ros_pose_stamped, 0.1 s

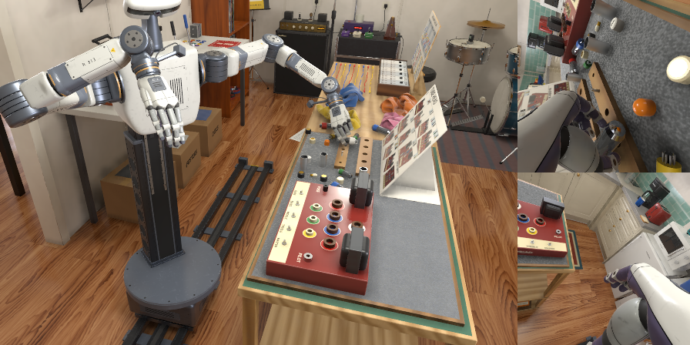R 524 -166 337, 0 0 -100, 100 0 0, 96, tips 15 -12 123, 21 106 124, 4 106 125, -13 107 122, -28 104 102. L 397 627 44, 36 33 -87, -67 74 0, 24, tips 15 -19 124, 15 -74 126, 6 -43 74, -10 -40 66, -22 -39 60. Base. Camera 1423 -538 788, -70 50 -51, 58 82 2
right_pose: {position: {x: 0.5235, y: -0.1665, z: 0.3370}, orientation: {x: -0.707, y: -0.707, z: 0.000, w: 0.000}}
right_gripper: {position: 0.0960}
right_thumb: {thumb_x: 0.0149, thumb_y: -0.0120, thumb_z: 0.1231}
right_index: {index_x: 0.0211, index_y: 0.1056, index_z: 0.1242}
right_middle: {middle_x: 0.0039, middle_y: 0.1063, middle_z: 0.1253}
right_ring: {ring_x: -0.0125, ring_y: 0.1067, ring_z: 0.1216}
right_little: {little_x: -0.0281, little_y: 0.1044, little_z: 0.1022}
left_pose: {position: {x: 0.3969, y: 0.6271, z: 0.0435}, orientation: {x: -0.347, y: 0.903, z: 0.092, w: 0.237}}
left_gripper: {position: 0.0243}
left_thumb: {thumb_x: 0.0153, thumb_y: -0.0195, thumb_z: 0.1243}
left_index: {index_x: 0.0149, index_y: -0.0740, index_z: 0.1256}
left_middle: {middle_x: 0.0061, middle_y: -0.0435, middle_z: 0.0743}
left_ring: {ring_x: -0.0099, ring_y: -0.0400, ring_z: 0.0664}
left_little: {little_x: -0.0216, little_y: -0.0387, little_z: 0.0598}
base: {forward: 0.0000, left: 0.0000, turn_left: 0.000}

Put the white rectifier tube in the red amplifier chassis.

right_pose: {position: {x: 0.5237, y: -0.1663, z: 0.3370}, orientation: {x: -0.707, y: -0.707, z: 0.000, w: 0.000}}
left_pose: {position: {x: 0.3970, y: 0.6272, z: 0.0435}, orientation: {x: -0.347, y: 0.903, z: 0.092, w: 0.237}}
left_gripper: {position: 0.0164}
left_thumb: {thumb_x: 0.0153, thumb_y: -0.0245, thumb_z: 0.1243}
left_index: {index_x: 0.0149, index_y: -0.0680, index_z: 0.1256}
left_middle: {middle_x: 0.0060, middle_y: -0.0434, middle_z: 0.0746}
left_ring: {ring_x: -0.0100, ring_y: -0.0409, ring_z: 0.0663}
left_little: {little_x: -0.0214, little_y: -0.0386, little_z: 0.0597}
base: {forward: -0.0001, left: 0.0000, turn_left: 0.000}
